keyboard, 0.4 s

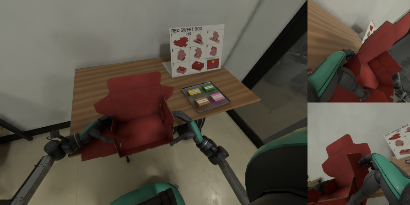R 102 465 254, -98 15 15, 4 -57 82, 96, tips 16 -29 113, 21 95 125, 4 96 125, -12 94 121, -28 95 107. L -141 497 248, 99 11 -4, -3 -3 -100, 96, tips 15 7 122, 21 -114 117, 4 -117 116, -12 -118 115, -27 -115 94. Base. Head -20 41. Camera 1246, 4 77 63, 100 -6 0

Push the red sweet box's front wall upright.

R> a1 w4 i1 e1 j1 x23 thumb 0 13 4 index 0 -8 0 middle 0 -6 -1 ring 0 -6 0 little 1 -5 2 L> thumb 0 16 -7 index 0 -9 -5 middle 0 -5 -3 ring -1 -8 -6 little 0 -6 -4
